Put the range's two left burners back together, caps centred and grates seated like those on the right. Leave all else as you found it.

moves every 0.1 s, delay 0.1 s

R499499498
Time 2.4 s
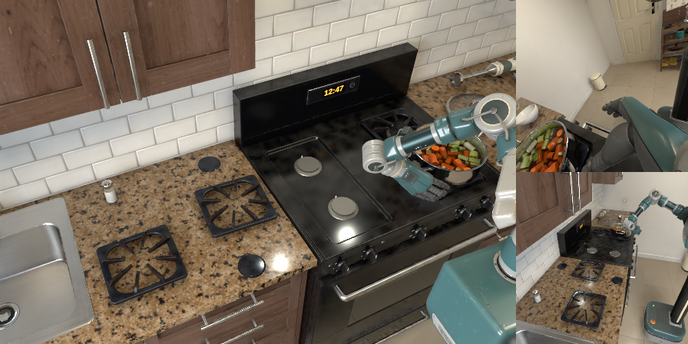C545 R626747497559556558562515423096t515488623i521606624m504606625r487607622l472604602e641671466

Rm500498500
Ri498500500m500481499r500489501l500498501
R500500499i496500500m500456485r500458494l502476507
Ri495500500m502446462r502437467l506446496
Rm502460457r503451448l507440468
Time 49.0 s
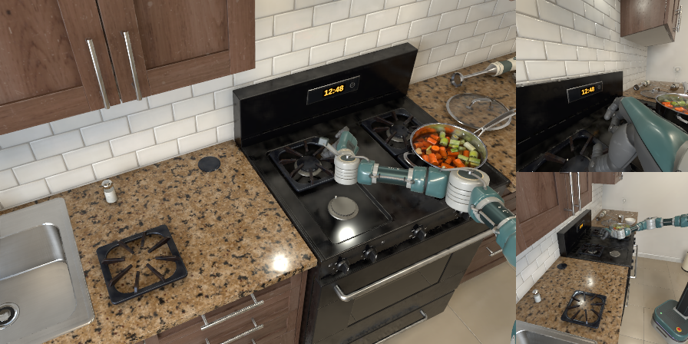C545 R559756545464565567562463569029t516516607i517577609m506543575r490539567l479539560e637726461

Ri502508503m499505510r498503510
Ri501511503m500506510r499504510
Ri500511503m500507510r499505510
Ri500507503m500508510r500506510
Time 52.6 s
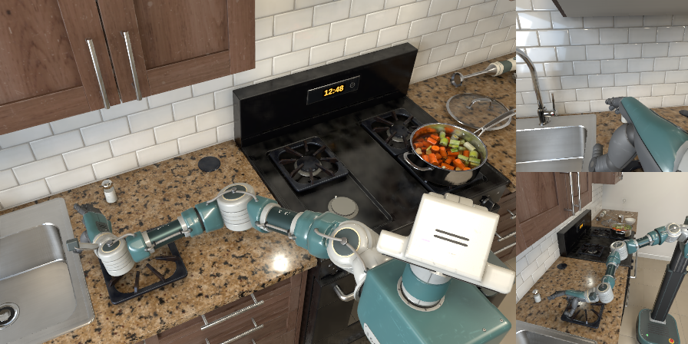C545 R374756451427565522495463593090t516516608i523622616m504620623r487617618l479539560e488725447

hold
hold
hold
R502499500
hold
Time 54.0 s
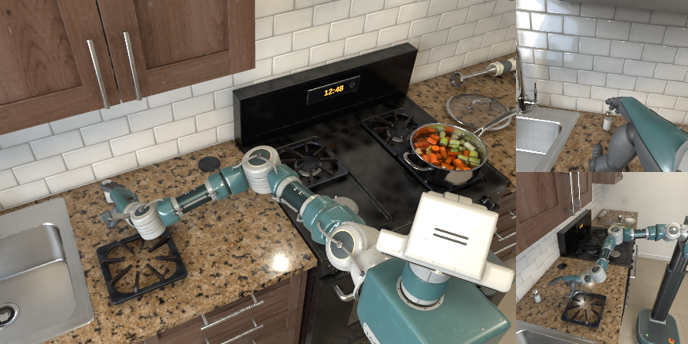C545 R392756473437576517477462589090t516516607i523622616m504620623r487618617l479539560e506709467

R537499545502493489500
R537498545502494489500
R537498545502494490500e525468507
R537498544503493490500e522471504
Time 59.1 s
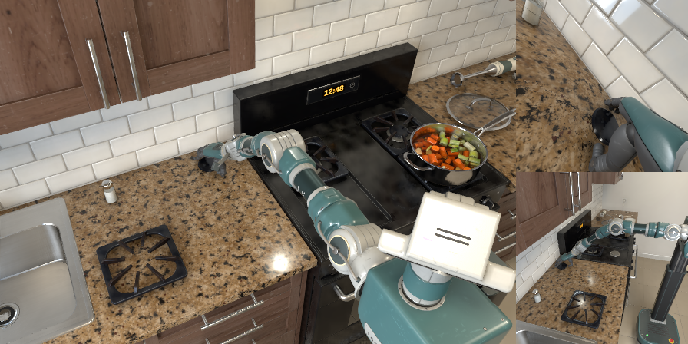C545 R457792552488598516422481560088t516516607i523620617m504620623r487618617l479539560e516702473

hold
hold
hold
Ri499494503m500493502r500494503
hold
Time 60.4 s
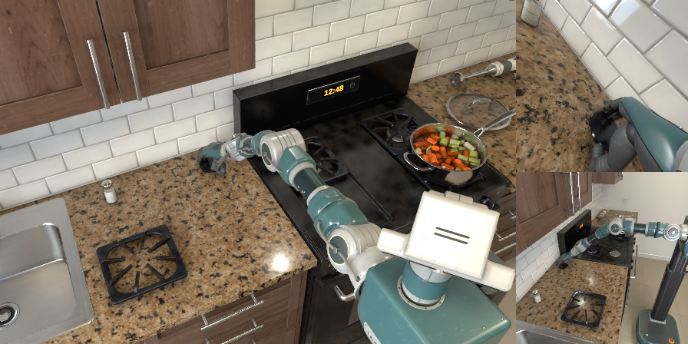C545 R457792552488598516423480560074t516515607i523602625m502606627r486600623l479539560e516701473

Rm500497501r500493501
Rm500496501r500493501
hold
Rm500496500
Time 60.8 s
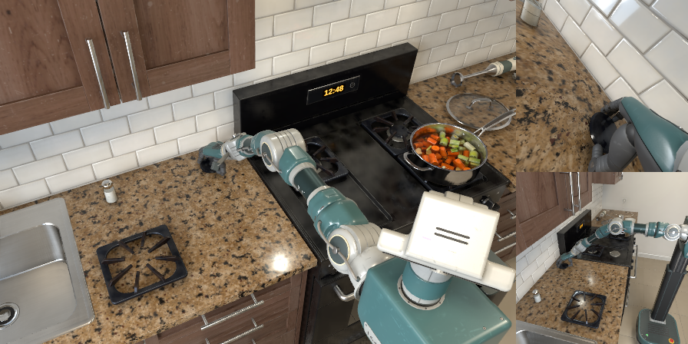C545 R457791553487598516423480560071t516515608i522599626m502603628r485596624l479539560e516701473

Rt499501499
Rm500497500r501496500
Ri499497500
hold
R505502493500497500500
R509502485499492500500
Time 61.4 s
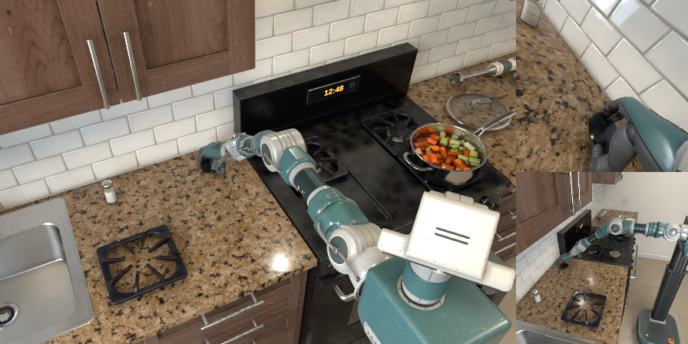C545 R457791553487598516423480560071t516514607i522599626m501603627r486595624l479539560e516701473

R514502477499486500500
R517501471499482499500
R518501468499479499500
R518502467499479499500
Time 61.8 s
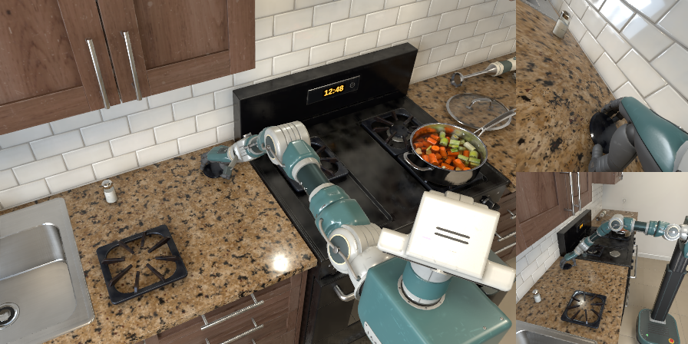C545 R462791545484598514412480544071t516515607i521599626m501603627r485595624l479539560e518696474

R517502467499478500500
R517501467499478499500
R517501467499478499500
R518502468499479499500
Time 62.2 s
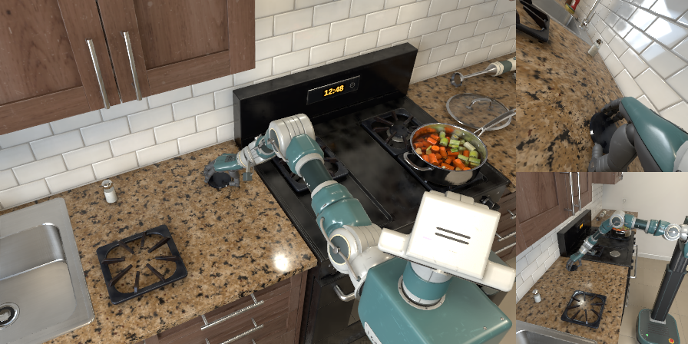C545 R467791533481598509404479516071t516514607i521599626m501603627r485595624l479539560e521690474

R517502468498479499500
R517501468498478499500
R517501468499478498500
R517502468499478498500
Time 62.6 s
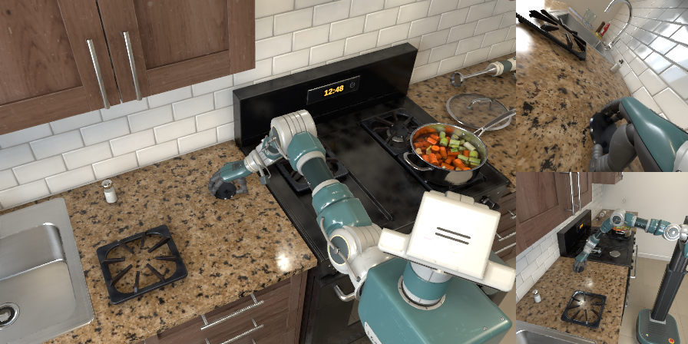C545 R474792521479598503403479488071t516514607i521599626m501603627r485595624l479539560e522688474

R517501468499478499500
R517502469499478499500
R516502469500478499500
R516501468500478498500
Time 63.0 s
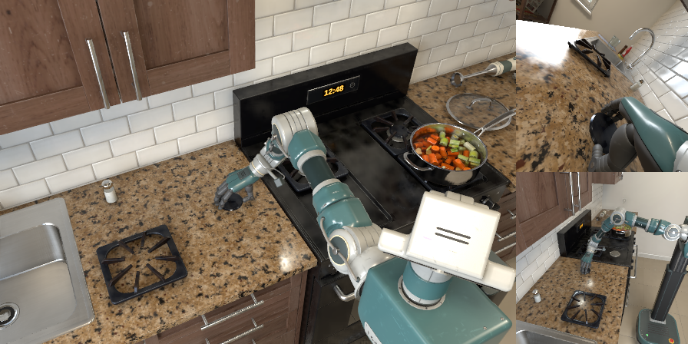C545 R480792509479598497410479461071t516514607i521599626m501603627r485595624l479539560e523686474

R516501468499478498500
R517501469499478498500
R516502469499478499500
R516501468500478499500
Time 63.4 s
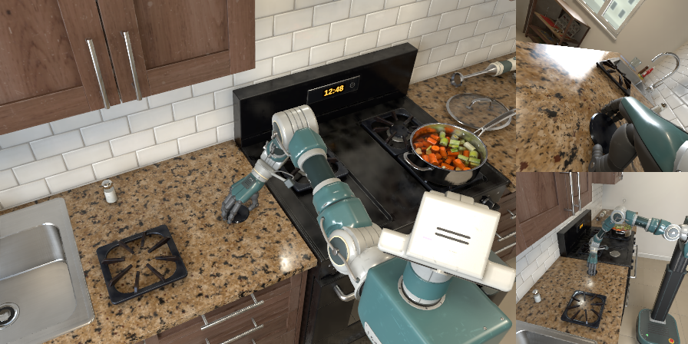C545 R486792497481598491425480437071t516514607i521599626m501603627r485595624l479539560e523684474

R516501468500478499500
R516501468500478499500
R516501469500478499500
R516501469500478498500
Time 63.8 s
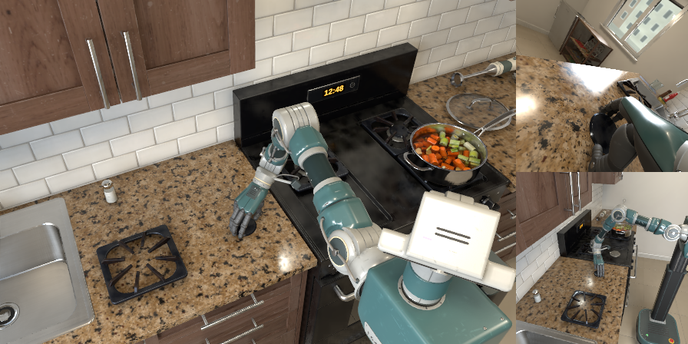C545 R492792485484598486447480418071t516514607i521599626m501602627r485595624l479539560e523681473

R516501469500478498500
R516501469500478499500
R516501469500478499500
R516501469500478499500
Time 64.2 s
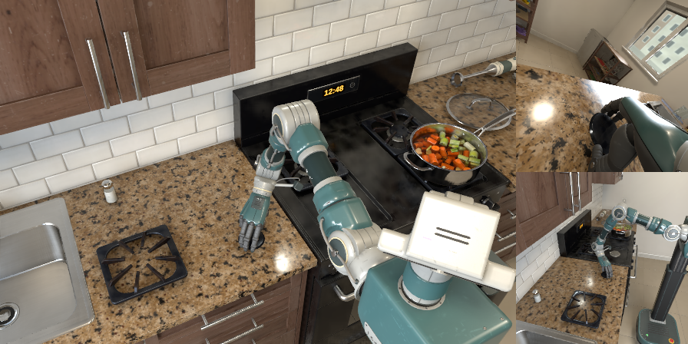C545 R498792473489598482472480406071t516514607i521599626m501602627r485595624l479539560e523678472

R516501469501478499500
R516501469501478499500
R516501469500478499500
R516501469500478500500
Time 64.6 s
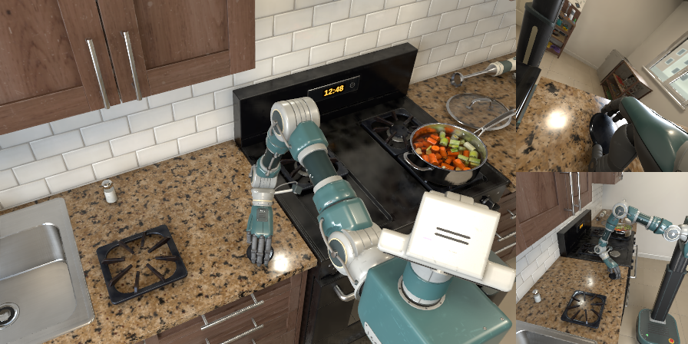C545 R504792462495598480501480402071t516514608i521598626m501602627r485595624l479539560e522675471

R514501471500479500500
R512501475501482500500
R509501482501487499500
R505501490
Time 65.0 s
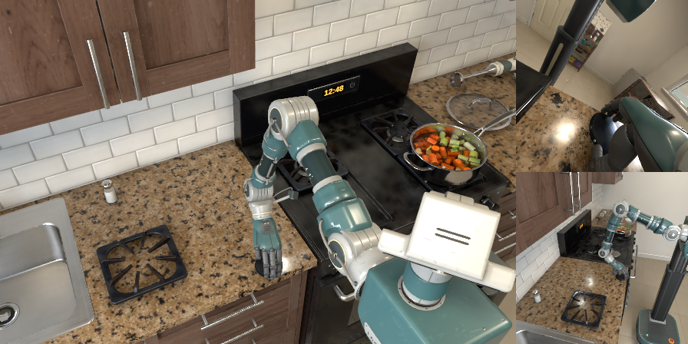C545 R509792451500598479526480406071t516514608i521598626m501602627r485595624l479539560e521673470

R503501496
Re502503502
hold
hold
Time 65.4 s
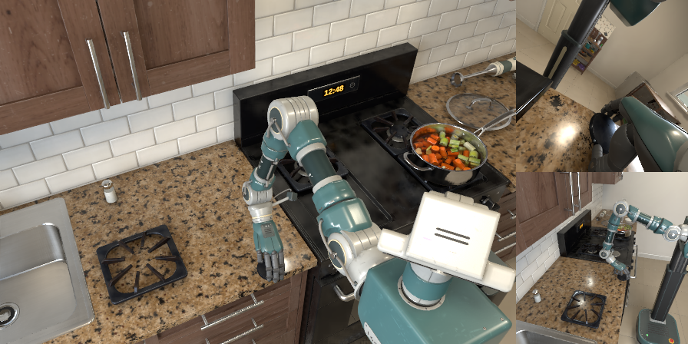C545 R510792450501598479529480406071t516514608i521598626m501602627r485595624l479539560e520673470

Rt500501500i500498501m500506499r500504500
Rt500501500i501507498m500507499r500507499
Rt499500500m500507499r500507499
Rt500499500i501507498m500505499r499507498
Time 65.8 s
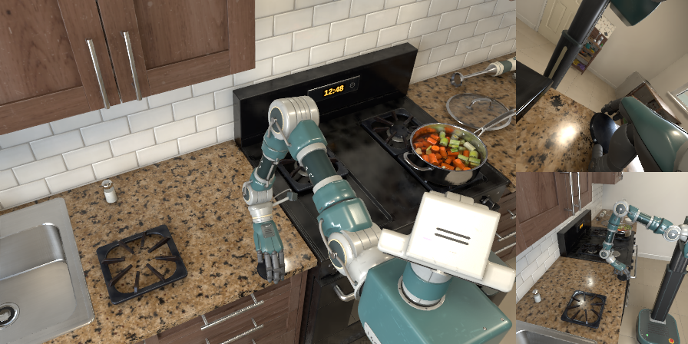C545 R510792450501598479529480406075t516515608i522602625m501608626r485600623l479539560e521673470

R500500499i501506498r499506499
Rt501500500i501506497m500503500
Ri500506497
Ri500506497r500502500
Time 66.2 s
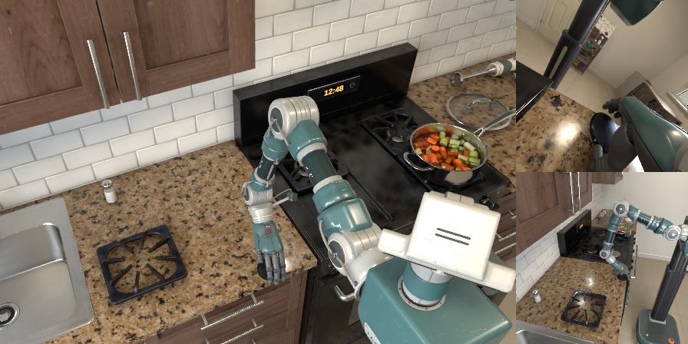C545 R510792450501598480529480406082t516514607i523610622m501613626r484607622l479539560e521673470

Ri500503499r500502500
Rr500502500
Ri500501500r500503499
Ri500503499r500503499
Ri500504498
hold
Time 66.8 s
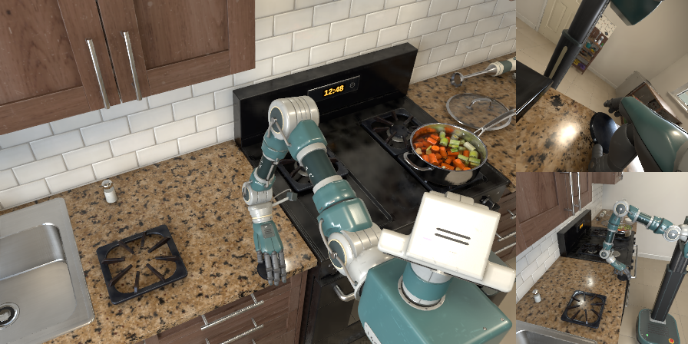C545 R510792450501598480529480406085t516515607i523617619m501613626r484612621l479539560e521673470

hold
R500501500
hold
R500501500t500499500
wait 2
R499502493506500501500
R497503488511500502500
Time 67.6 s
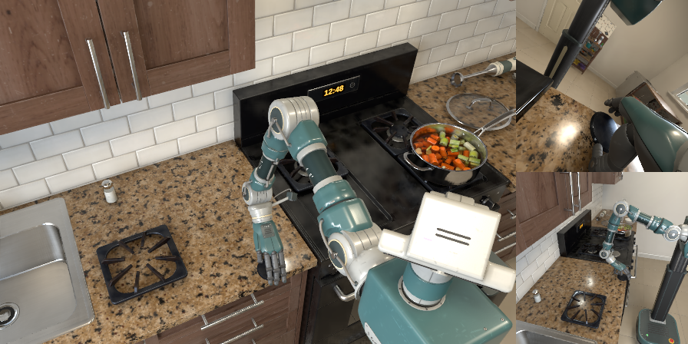C545 R510792450501598480529481406085t516516607i523619618m501613626r484612621l479539560e521673470

R497503488510500501500
R499501493
hold
hold
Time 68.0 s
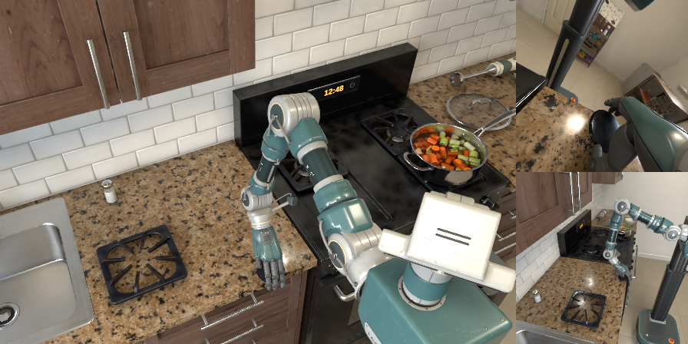C545 R508793447500600492529492405087t517514607i523619618m501613626r484612621l479539560e521669468

Ri499493503m503497500r503497500
Ri499491504m503490502r503492502
Ri500491504m501490502r501490503
Ri500490503m500490502r499490503
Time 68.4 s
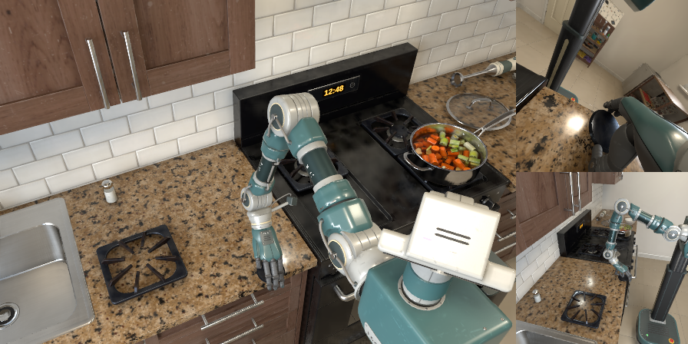C545 R509793447500600491529492405080t517514607i522610622m503609626r487609621l479539560e521669468

Ri500490503m500490501r499490502
Ri500490503m500490501r500490502
Ri501490503m500490501r501490501
Ri500490503m500490500r501490501
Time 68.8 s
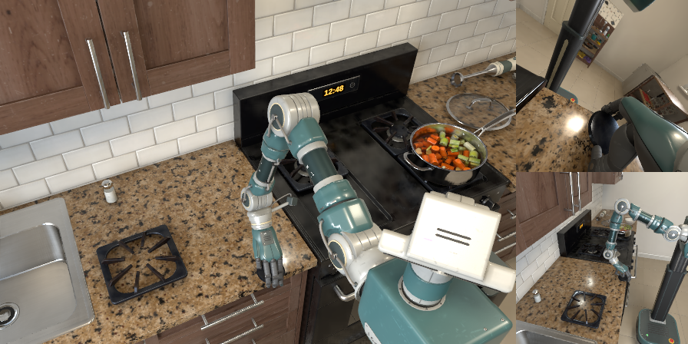C545 R509793447500600491529491405073t517512608i522602626m503600628r486597625l479539560e521669468

Ri500490502m500490500r501490501
Rr502490501
Rm500493500r502490501
hold
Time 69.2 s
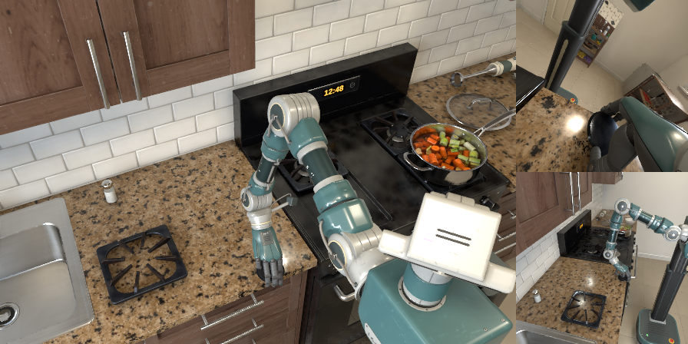C545 R509793447500600491529492405072t518510608i523599626m503596628r486593625l479539560e521669468

hold
R500491501
R500479501
R501464500
R501457498
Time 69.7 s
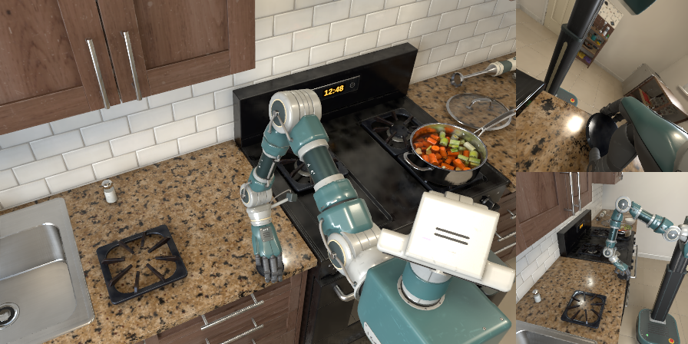C545 R508788448500600491529492405072t518509610i523596627m503594628r487591626l479539560e522666467

R501459498
R501470498
R500484500
hold
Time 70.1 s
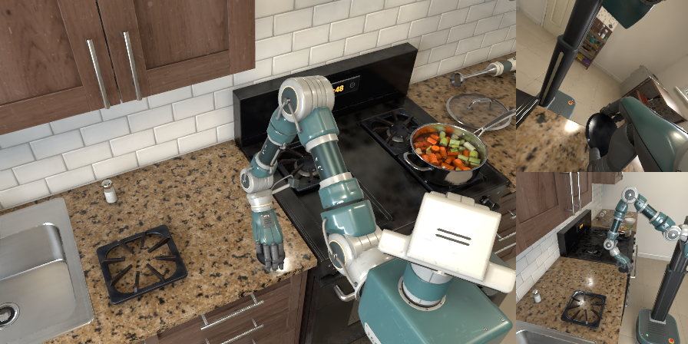C545 R509773447500600491529492405072t518509610i523596627m503594628r487591626l479539560e526653461

R500499500
hold
hold
hold
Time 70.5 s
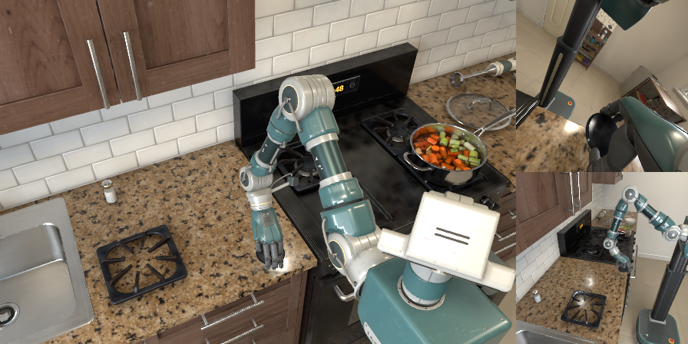C545 R508773447500600491529491405072t518509610i523596627m503594628r487591626l479539560e527652461

hold
B500501494
B499503484
B498505470
B497507458
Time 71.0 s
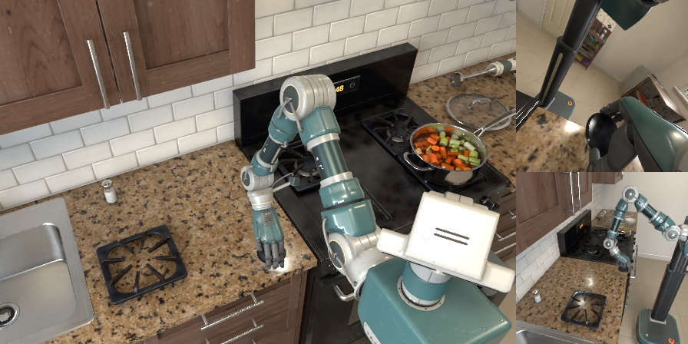C545 R510773448500600491527492404072t518509610i523596627m503594628r487591626l479539560e528652461

B497509446
B497511437
B497512429
B496513423
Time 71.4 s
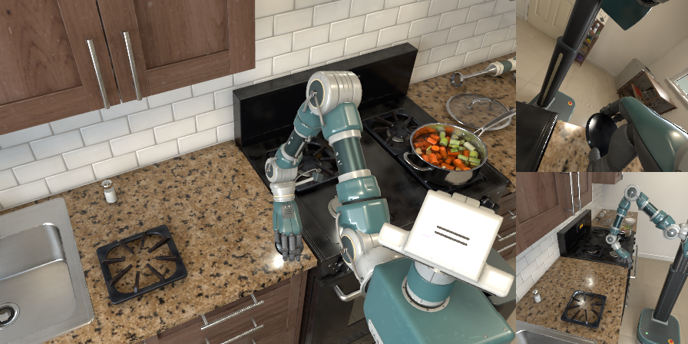C545 R525773455499600491514492401072t518509610i523596627m503594628r487591626l479539560e545652465

B496513419
B496514416
B496514415
B496514417
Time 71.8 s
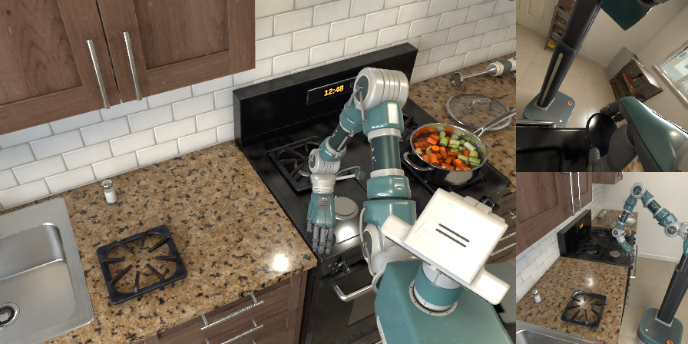C545 R550773461497600492492492401072t518509610i523596627m503594628r487591626l479539560e571652467

B496513421
B496512426
B497511432
B497510441
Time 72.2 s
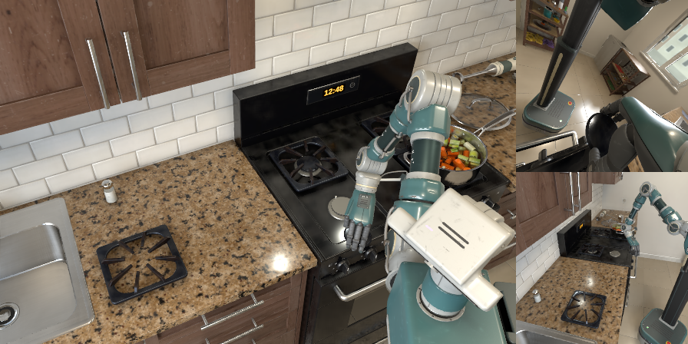C545 R576773462495600493470492405072t518509610i523596627m503594628r487591626l479539560e598652463

B498508452
B498506464
B499504476
B499502488
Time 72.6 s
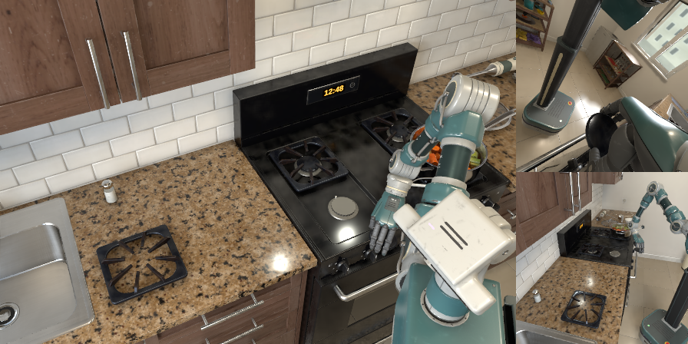C545 R592773459494600494457492410072t518509610i523596627m503594628r487591626l479539560e614652457

hold
hold
R496500506500504500500 B500500500
R493500513500509500500
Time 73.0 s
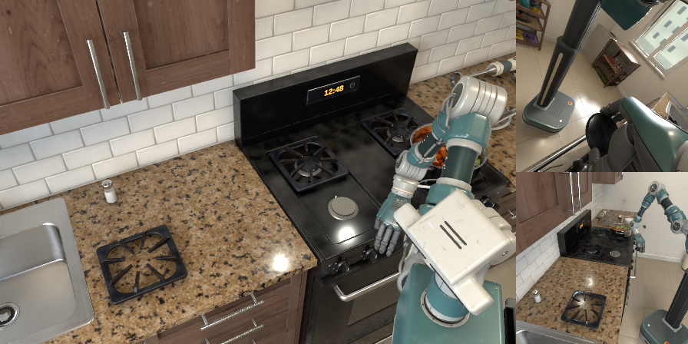C545 R594773459494600494455491411072t518509610i523596627m503594628r487591626l479539560e617652456

R489501521500515500500
R487501525499518500500
R485501528499519500500
R485501529500519499500
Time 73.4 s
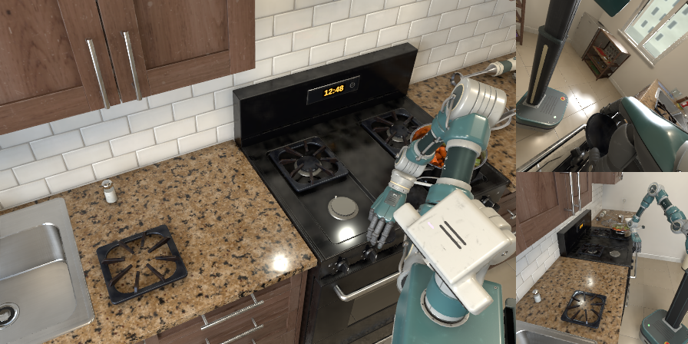C545 R591774466493600494440491421072t518509610i523596627m503594628r487591626l479539560e618655457

R484502529500520499500
R485501529500520500500
R485501528500519500500
R485501529500519500500
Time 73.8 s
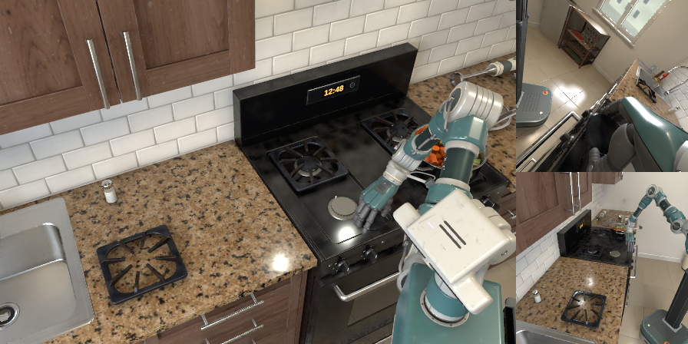C545 R584774478492600494421490440072t518509610i523596627m503594628r487591626l479539560e618659459

R485502529500520500500
R485502529500520500500
R485501528500519500500
R485501528500519500500
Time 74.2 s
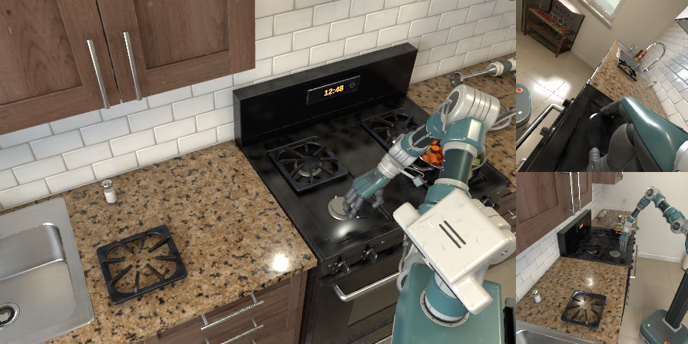C545 R579775491491600496407490464072t518509610i523596627m503594628r487591626l479539560e618662461

R485501528500520500500
R486501528500520499500
R487503523500518499500
R491506518500516500500
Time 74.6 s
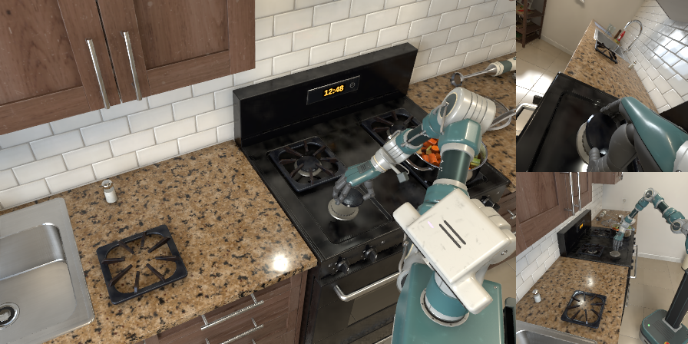C545 R573776503491600497401490490072t518509610i523596627m503594628r487591626l479539560e618665463

R493513512500510500500
R496518508
R498514503
R499506500
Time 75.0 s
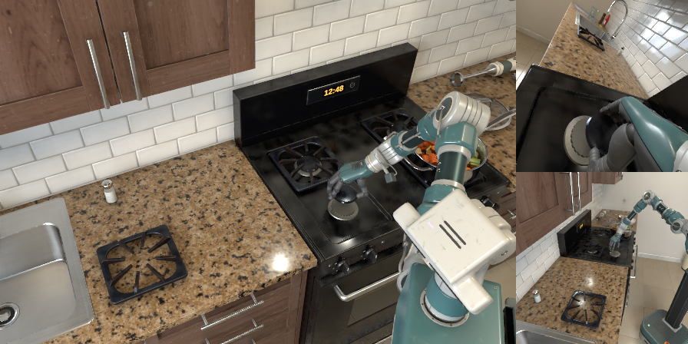C545 R570781509491600497401491505072t518509610i523596627m503594628r487591626l479539560e617670466

hold
hold
hold
hold
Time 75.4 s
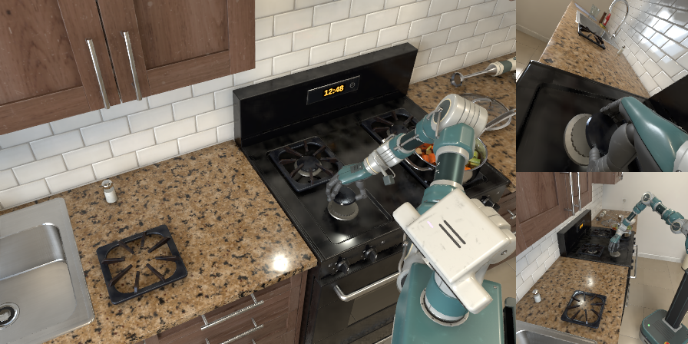C545 R569783509491600498401491505072t518509610i523596627m503594628r487591626l479539560e617672466

hold
R501498499
hold
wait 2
R500502495499500500500
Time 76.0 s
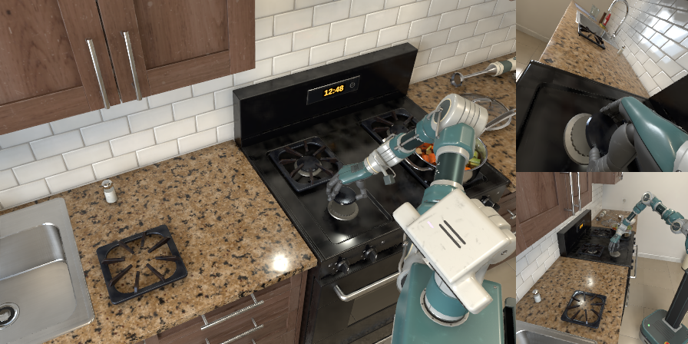C545 R569783509491600498401491505072t518509610i523596627m503594628r487591626l479539560e617672466

R501505490498500500500
R501508487497500500500
R501506489
R501504493499500500500
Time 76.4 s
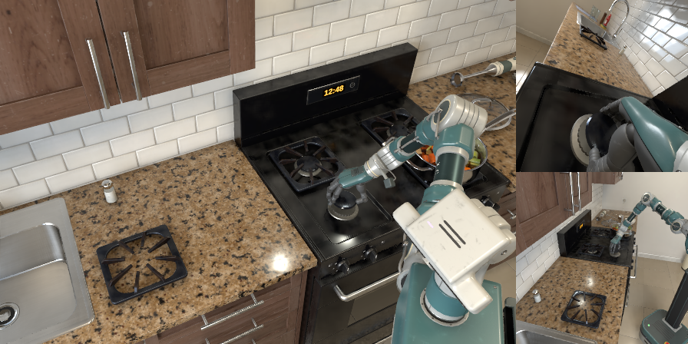C545 R570785506491599495401491505072t518509610i523596627m503594628r487591626l479539560e617673467

hold
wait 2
R500499499
R500501499
R500502499
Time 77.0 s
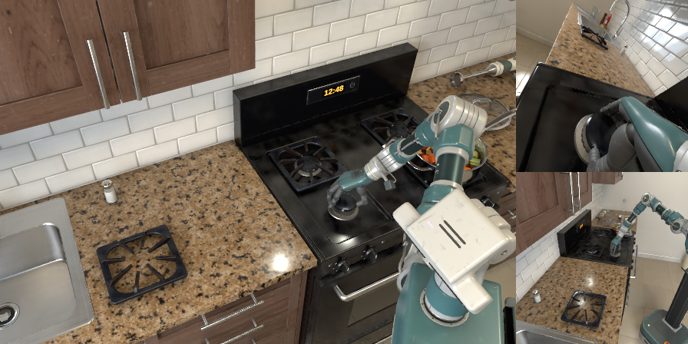C545 R570786505491599494401491505072t518509610i523596627m503594628r487591626l479539560e617673467

R500503499
R500504499
R500505498
R500504498
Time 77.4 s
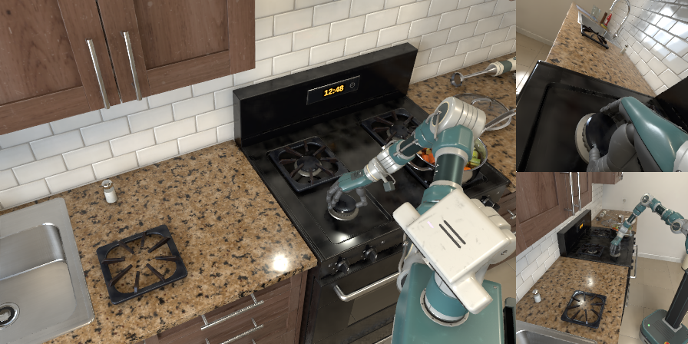C545 R570788505491599494401491505072t518509610i523596627m503594628r487591626l479539560e617675467

R501504499
R501504499
R501504499
R501499498
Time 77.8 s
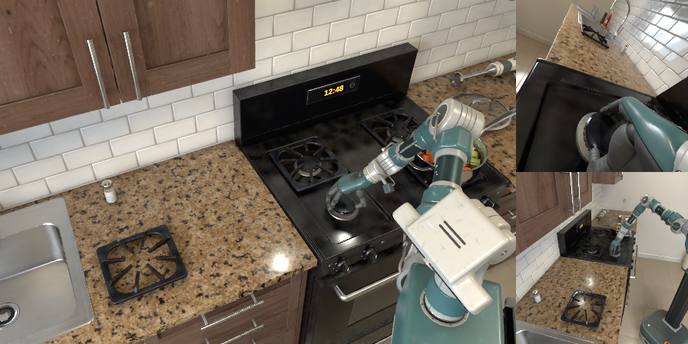C545 R569789505490599494401491505072t518509610i523596627m503595628r487591626l479539560e617676468

Ri499493502m500497500
hold
Rm500496500
Ri500495501
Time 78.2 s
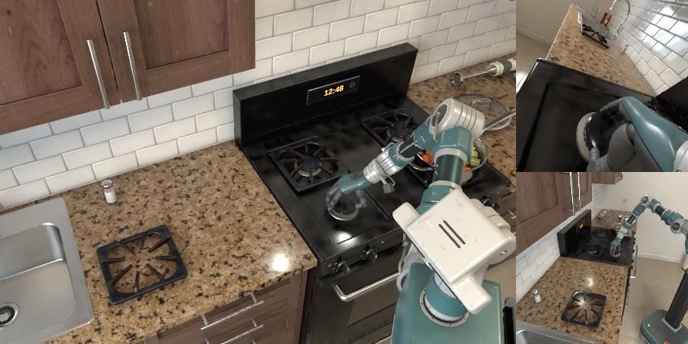C545 R569789505490599494401491505072t518509610i523596627m503595628r487591626l479539560e617676468

Ri500494501
R502499499
R503499498
R504499498
R503499498500500500500
